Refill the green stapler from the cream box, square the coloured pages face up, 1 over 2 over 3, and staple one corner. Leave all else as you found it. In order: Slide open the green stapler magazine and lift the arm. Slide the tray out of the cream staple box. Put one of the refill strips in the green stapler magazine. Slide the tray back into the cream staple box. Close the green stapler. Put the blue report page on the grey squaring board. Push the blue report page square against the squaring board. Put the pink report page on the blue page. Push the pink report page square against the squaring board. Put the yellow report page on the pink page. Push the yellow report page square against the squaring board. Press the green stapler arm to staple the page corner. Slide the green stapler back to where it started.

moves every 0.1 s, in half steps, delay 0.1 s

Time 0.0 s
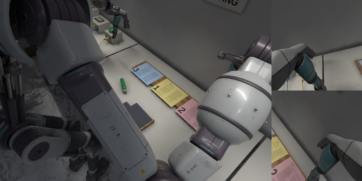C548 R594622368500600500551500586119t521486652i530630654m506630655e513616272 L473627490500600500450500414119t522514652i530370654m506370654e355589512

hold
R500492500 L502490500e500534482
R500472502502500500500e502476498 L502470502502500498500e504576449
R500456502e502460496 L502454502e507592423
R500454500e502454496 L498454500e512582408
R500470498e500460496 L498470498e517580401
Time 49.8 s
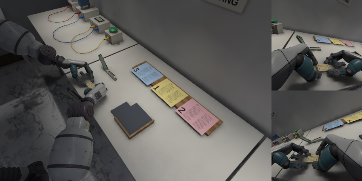C548 R437667404453554569583501556015t522534653i523583654m509555581e438650236 L427667418546570446424500435015t522467653i523418655m509446586e289566435

L496500504
L497500506
L495500507
L493500509
L489500513
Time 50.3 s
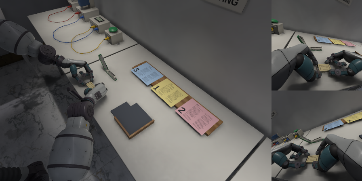C548 R437667404453554569583501556015t522534653i523583654m509555581e438650236 L426667419546570446424500436014t522467653i523418655m509446586e287567434

L488500515
L486500518
L488500517
L488500519
L486500518
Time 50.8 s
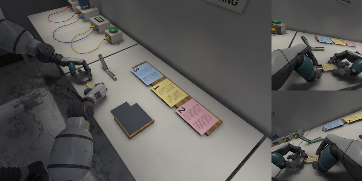C548 R437667404453554569583501556015t522534653i523583654m509555581e438650236 L423667424546570446424500436014t522467653i523418655m509446586e284567432

L488500515
L489500513
L491500511
L493500509
hold
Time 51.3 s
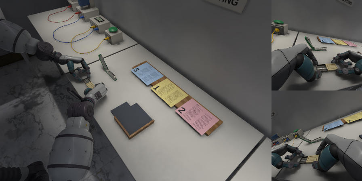C548 R437667404453554569583501556015t522534653i523583654m509555581e438650237 L420667427546570446423500436014t522467653i523418655m509446586e281568431

hold
L500500502
hold
Lt500497500i500502500
R500500500 Lt500499500i500501500
Lt500501500i500499500
hold
Lt500501500i500499500
Lt500501500i500499500
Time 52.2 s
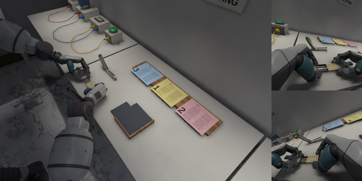C548 R437667404453554569583500556015t522534653i523583654m509555581e438650237 L420667428546570446423500436016t522468653i523417655m509446586e281568431

Lt500504500i500497500
Lt500505500i499494500m500500502
Lt499505500m500500504
Lm500500505
Lm500500504
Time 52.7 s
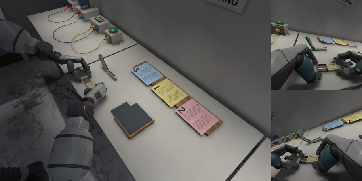C548 R437667404453554569583500556015t522534653i523583654m509555581e438650237 L420667428546570446423500436024t522473653i522411655m509446589e281568431

hold
L498498502t499501500m500500502
L495482507
L491468513
R500500500 L493468513506508495500t500499500e481496490
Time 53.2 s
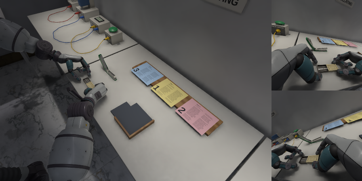C548 R437667404453554569583500556015t522534653i523583654m509555581e438650237 L419663429546571446424501436025t521474653i522411655m509446593e280565431

L501478506511518491500e482524482
L502492504515526488500e488542479
L509494505517528486500
L508500503517530486500
L510498501517530486500
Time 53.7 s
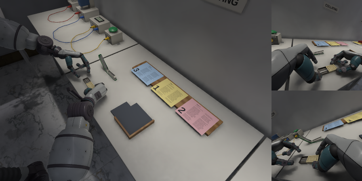C548 R437667404453554569583501556015t522534653i523583654m509555581e438650237 L420660430541573446412516455024t521473653i522411655m509446593e277574426

L510498501517530486500
L510498499519530486500
L510498501519530486500
L510498501517530486500
L510498501517530486500
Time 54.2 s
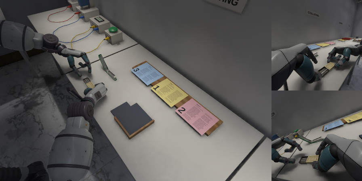C548 R437667404453555569583500556015t522534653i523583654m509555581e438650237 L422660430536577448407533484024t522473653i522411655m509446593e281584424

L510498501517530488500e527526503
L510498501517530488500e529522505
L510498499519532486500e531522505
L508498499519532486500
L508498499517530488500
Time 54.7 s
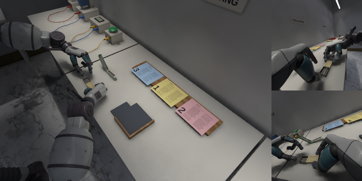C548 R437667404453555569583500556015t522534653i523583654m509555581e438650237 L424660431532582451412544517024t522473653i522411655m509446593e288591425

L510498501517530488500
L510498499519530486500
L510498499519530486500
L510496499517530488500
L508498501517530488500
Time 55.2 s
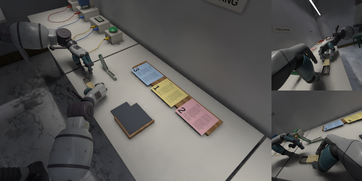C548 R437667404453555569583500556015t522534653i523583654m509555581e438650237 L426659431529585457426549546024t521473653i522411655m509446593e297596426

L508498501517532488500
L508500499519532488500
L510498499517530488500e533502510
L506498499511518493500
L502498502
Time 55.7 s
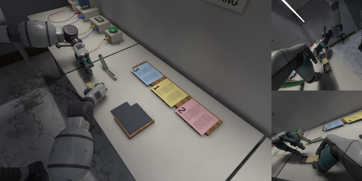C548 R437667404453554569583501556015t522534653i523583654m509555581e438651237 L428659431528588462446547570024t521473653i522411655m509446593e305598428

L498500500500502500500
hold
L500500500500500500500
hold
hold
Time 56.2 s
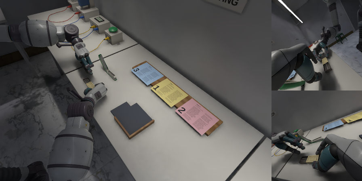C548 R437667404453554569583500556015t522534653i523583654m509555581e438651237 L428659431528588462446547570024t521473653i522411655m509446593e305598428

L500500500t515493501i500492500m499499503
Lt547471492i500463496m498489535
Lt562446474i504435482m495440562
Lt547429454i510431470m497385539
Lt505426445i512458476m500386499
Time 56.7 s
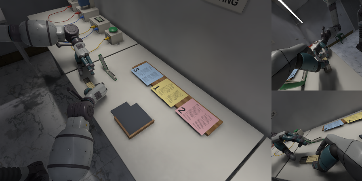C548 R437667404453554569583500556015t522534653i523583654m509555581e438651237 L428659431528588462446547570036t588422629i526347640m505385657e305598428

Li510482486m502432475
Lt485477482i506493493
Lt493497500i499507507m500502501
Lt498514511i490543528m499545522
Lt490532517i489585532m500604507
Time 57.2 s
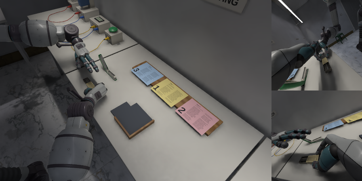C548 R437667404453554569583500556015t522534653i523583654m509555581e438651237 L428659431528588462446547570020t574377597i532342638m506332643e305598428

Lt476547512i494592518m502613462
Lt461555497i500567500m503573440
Lt470539494i501533495
Lt483521494i501514496
Lt491506495i501504499m500500495
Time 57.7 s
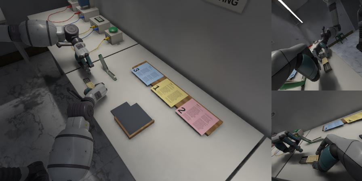C548 R437667404453554569583500556015t522534653i523583654m509555581e438651237 L428659431528588462446547570000t535443605i525437655m509446596e305598428

L500500498t496502497
L493506491t497502497i500499500
L484512482t498501498i500502499
L477516476t499500498
L479516476i500501500
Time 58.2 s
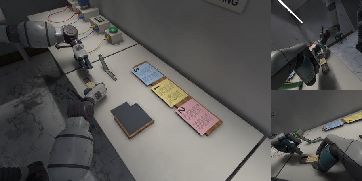C548 R437667404453554569583501556015t522534653i523583654m509555581e438650237 L425661428528588462446547570000t530446601i526440653m508445593e302598427

L484520480
L490522485i500501500
L495516491i500501500
hold
L500500500
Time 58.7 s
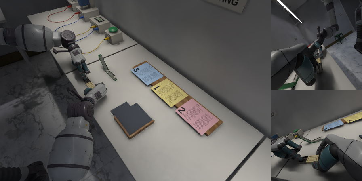C548 R437667404453554569583500556015t522534653i523583654m509555581e438651237 L423665424528588462446547570000t530446600i526440654m508445593e300599425

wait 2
L500502500
L500504500
L500504500
L500504500
L500506500
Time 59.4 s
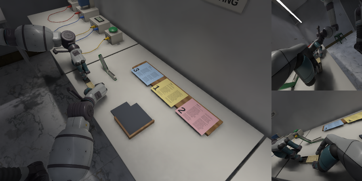C548 R437667404453554569583500556015t522534653i523583654m509555581e438651237 L423666424528588462446547570000t530446600i526440654m508445593e300599425

L500506500
L500506500
L500500500
hold
hold
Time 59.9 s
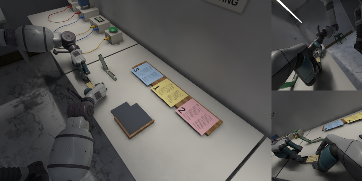C548 R437667404453554569583500556015t522534653i523583654m509555581e438651237 L423666424528588462446547570000t530446600i526440654m508445593e300599425

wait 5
L500502500
hold
L502502502
L504502504
L506502503
L506500503
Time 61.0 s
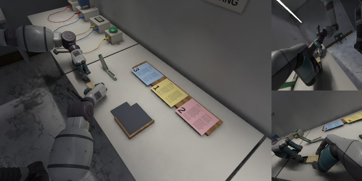C548 R437667404453554569583500556015t522534653i523583654m509555581e438651237 L424666425528588462446547570000t530446600i526440654m508445593e301600425

L506500503
L504502504
L504502504
hold
hold
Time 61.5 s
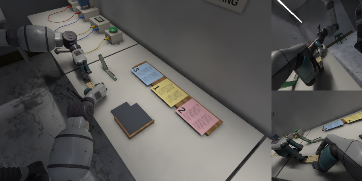C548 R437667404453554569583500556015t522534653i523583654m509555581e438651237 L425666426528588462446547570000t530446600i526440654m508445593e302600425

L500496500
L500494498
L503494492
L506496485
L508498479
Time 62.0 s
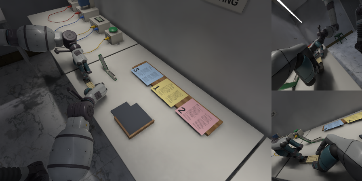C548 R437667404453554569583500556015t522534653i523583654m509555581e438651237 L425665424528588462446547570000t530446600i526440654m508445593e302600425

L507500477
L504500483
hold
hold
hold
hold
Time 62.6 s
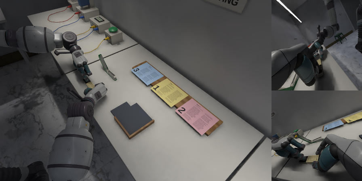C548 R437667404453554569583500556015t522534653i523583654m509555581e438651237 L426665421528588462446547570000t530446600i526440654m508445593e301601424

L500502500
L500504500
L500506500
L500506500
L500506500
hold
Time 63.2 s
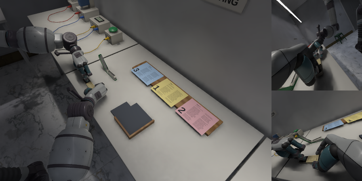C548 R437667404453554569583500556015t522534653i523583654m509555581e438650237 L426666421528588462446547570000t530446600i526440654m508445593e302601424

L500500500
hold
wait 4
L502500498
hold
L500502496
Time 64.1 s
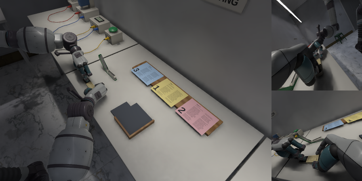C548 R437667404453554569583500556015t522534653i523583654m509555581e438651237 L426666421528588462446547570000t530446600i526440654m508445593e302601424

L498502498
L496500498
L496500498
L494502501
L494502505
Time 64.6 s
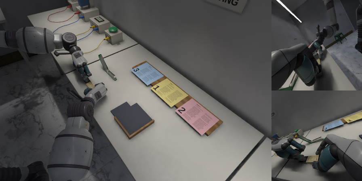C548 R437667404453554569583500556015t522534653i523583654m509555581e438651237 L426666420528588462446547570000t530446600i526440654m508445593e301601424

L493500509
L493500511
L493502513
L495502511
L495500511
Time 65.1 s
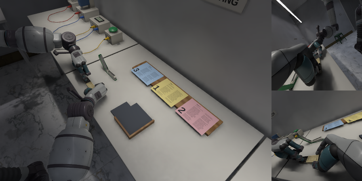C548 R437667404453554569583500556015t522534653i523583654m509555581e438651237 L424666423528588462446547570000t530446600i526440654m508445593e300600424

L497500508
L499502506
hold
Li500501499
hold
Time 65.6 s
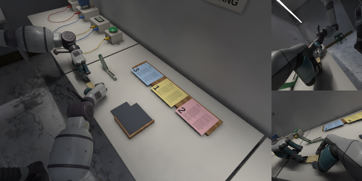C548 R437667404453554569583500556015t522534653i523583654m509555581e438651237 L423666424528588462446547570000t530446600i526440654m508445593e300600424

hold
Li500499500
hold
hold
Li499498500
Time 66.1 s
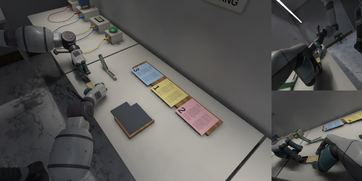C548 R437667404453554569583500556015t522534653i523583654m509555581e438651237 L423666424528588462446547570000t530446600i526441653m508445593e300600424

hold
L500500500i499497501
L500498500
L500494500i499498500
L500490500i500500499
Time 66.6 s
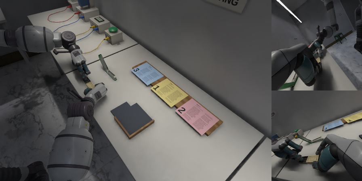C548 R437667404453554569583501556015t522534653i523583654m509555581e438651237 L423666424528588462446547570000t530446600i526439654m508445593e300600424

L500486502500500502500i500501500
L503482506505498511500i500499500
L507478509511496525500i500499500
L509476511514496533500i500501500
L509478511516496534500
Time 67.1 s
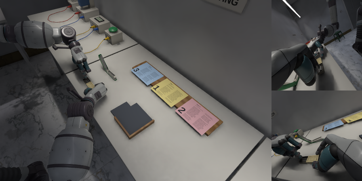C548 R437667404453554569583500556015t522534653i523583654m509555581e438651237 L424661426515594469439534571000t530445600i526440654m508445593e302595428

L510478513516496536500
L510478513516496534500
L510478513514496535500e541474526
L509482511514496533500
L507486509510496521500
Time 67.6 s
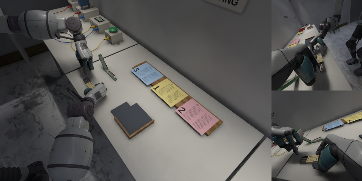C548 R437667404453554569583500556015t522534653i523583654m509555581e438651237 L425656430486597481430503571000t530445600i526441654m508445593e311588435

L502496502505498509500
L498498500
hold
hold
Lt500499506i499491502
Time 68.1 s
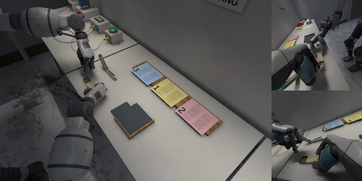C548 R437667404453554569583500556015t522534653i523583654m509555581e438651237 L425655430482597483429499571000t530445600i526441654m508445593e313588435

Lt498507531i497469506
Lt495533550i496448503
Lt493563543i498451499
Lt495556521i499461494
Lt497535501
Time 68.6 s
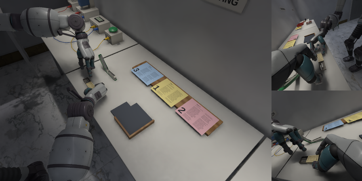C548 R437667404453554569583500556015t522534653i523583654m509555581e438650237 L425655430482597483429499571066t523500655i522381656m508445593e313588435

Lt499514497
hold
hold
Lt517491503i501492497m500501505
Lt554459498i505478490m499493531
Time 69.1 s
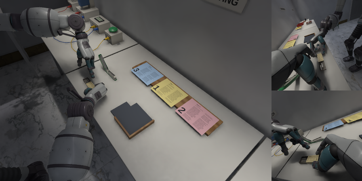C548 R437667404453554569583500556015t522534653i523583654m509555581e438650237 L425655430482597483429499571084t526512653i522369652m508446594e313588435

Lt572423479i510463477m497443560
Lt551398453i511466475m499378534
Lt497398443i511474477m498377494
Li507486485
Lt478471482i503493492m500481486
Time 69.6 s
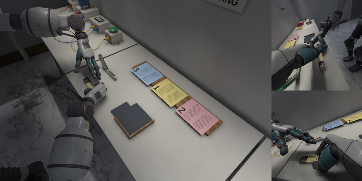C548 R437667404453554569583500556015t522534653i523583654m509555581e438650237 L425655430482597483429499571039t585381596i537327625m506315631e313588435

Lt491496500i497508508m500503502
Lt496514511i489540527m499544525
Lt489532516i488579532m500603512
Lt476547511i494595517m502615468
Lt462554496i499563502m503578445
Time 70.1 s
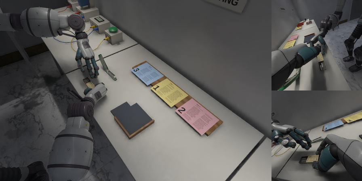C548 R437667404453554569583500556015t522534653i523583654m509555581e438651237 L425655430482597483429499571000t562405610i524407659m506418640e313588435

Lt470539491m502528458
Lt482522495i500505499m501506485
Lt488507495i500501500m500502492
L500502500500500498500t495501496i501504499m500500494
L499506494495502489500t497501498
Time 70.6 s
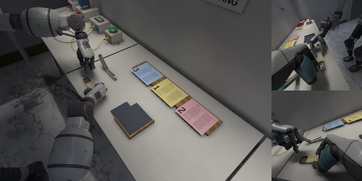C548 R437667404453554569583500556015t522534653i523583654m509555581e438650237 L425656430482597483429499571000t532445603i525437655m508446595e312588435

L497512488489504475500t498500498i500503499
L494516487486504469500t499500498i500503499
L494516487484504468500
L496518486484504468500
L498518486486504467500
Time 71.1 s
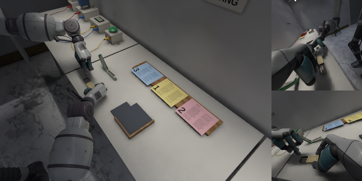C548 R437667404453554569583501556015t522534653i523583654m509555581e438650237 L425659427507596472435525572000t530446600i526440654m508445593e305592431

L498518486486504467500
L496518486486504467500
L496524486489502475500e488526479
L497526488492500487500
L499518492497500494500
